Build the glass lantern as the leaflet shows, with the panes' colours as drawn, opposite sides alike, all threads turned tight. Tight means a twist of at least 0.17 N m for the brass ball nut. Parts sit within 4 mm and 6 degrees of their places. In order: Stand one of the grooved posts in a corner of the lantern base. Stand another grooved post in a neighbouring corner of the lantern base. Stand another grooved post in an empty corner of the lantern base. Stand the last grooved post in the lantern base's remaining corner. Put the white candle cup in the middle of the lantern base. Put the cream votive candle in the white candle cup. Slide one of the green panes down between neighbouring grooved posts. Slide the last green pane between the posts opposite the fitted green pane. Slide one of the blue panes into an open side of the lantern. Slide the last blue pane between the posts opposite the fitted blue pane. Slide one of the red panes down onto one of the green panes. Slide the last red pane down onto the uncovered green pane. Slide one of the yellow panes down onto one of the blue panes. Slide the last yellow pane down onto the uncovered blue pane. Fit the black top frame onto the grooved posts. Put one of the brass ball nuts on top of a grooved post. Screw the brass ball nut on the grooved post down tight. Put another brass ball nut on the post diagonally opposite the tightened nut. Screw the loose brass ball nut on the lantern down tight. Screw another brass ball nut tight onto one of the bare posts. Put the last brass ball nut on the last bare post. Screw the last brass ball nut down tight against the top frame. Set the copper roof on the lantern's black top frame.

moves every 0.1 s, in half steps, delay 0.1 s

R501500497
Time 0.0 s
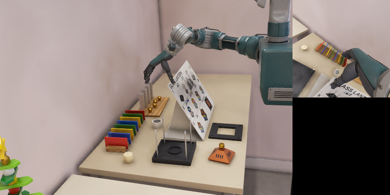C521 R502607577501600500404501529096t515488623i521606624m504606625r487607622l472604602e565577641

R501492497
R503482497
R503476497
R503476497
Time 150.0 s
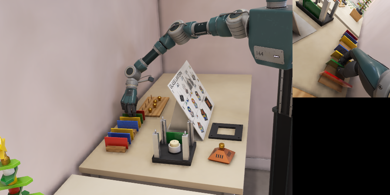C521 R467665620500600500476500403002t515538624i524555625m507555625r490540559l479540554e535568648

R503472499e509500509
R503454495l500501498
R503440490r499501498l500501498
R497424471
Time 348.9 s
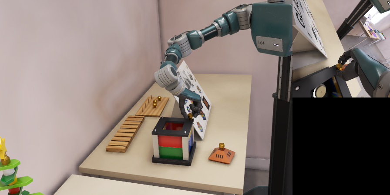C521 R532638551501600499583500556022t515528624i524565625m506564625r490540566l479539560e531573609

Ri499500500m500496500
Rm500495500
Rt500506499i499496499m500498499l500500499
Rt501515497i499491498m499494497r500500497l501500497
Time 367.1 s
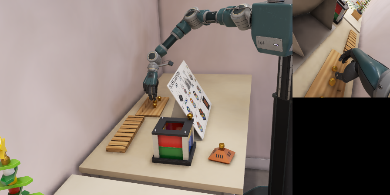C521 R495661664500600500472500404039t515520624i524574626m506574625r490540566l479539559e560560700

R501548498
R503534499
R503518499
hold
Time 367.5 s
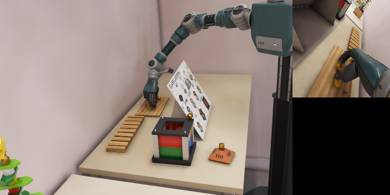C521 R495670664500600500472500404039t515520624i524574626m506574625r490540566l479539559e557565697

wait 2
Rt500505500i500494500m500495500
hold
Rt500505500i500494500m500495500
Rt500504500i500494500m500495500
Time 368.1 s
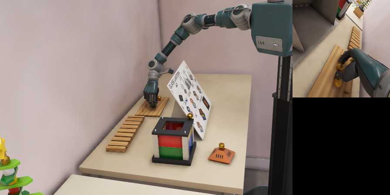C521 R495670664500600500472500404030t515524624i524569626m506570625r490540566l479539559e557565697

Rt500504500i500494500m500495500
Rt500504500i500494500m500495500
Rt500504500i500494500m500495500
Rt500499500i500499500m500495500
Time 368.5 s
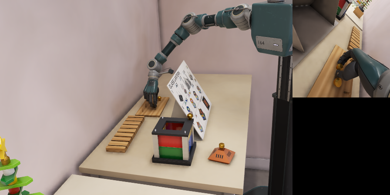C521 R495670664500600500472500404021t515528625i524563626m506565625r490540566l479539559e557565697

Rt501505499i499497499m500498499
Rt501512497i499495498m500497498r500501498l500500498
Rt501514497i499494498m500497498r500500497
Rt501512497m500496498l501500497
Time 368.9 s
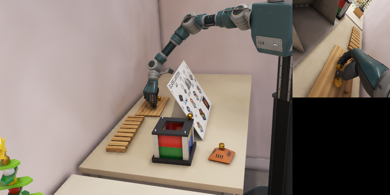C521 R495670664500600500472500404019t515529624i524561626m506563625r490540565l479539558e557565697

Rt501512497i499493498m500494498r500500497
Rr500500497l501501498
Rt501513497r500500497l500500498
Rt501513496i499493498r500500497l500500498
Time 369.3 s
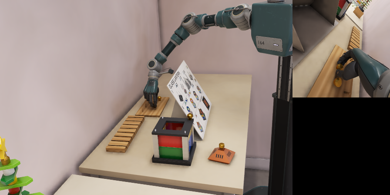C521 R495670664500600500472500404018t515529625i524561626m506563625r491540561l479540555e557565697

Rl500500498
R504488497t501514496i499492498r499501497l500501498
R504472497m500493497l500501498
R500456491t501514496
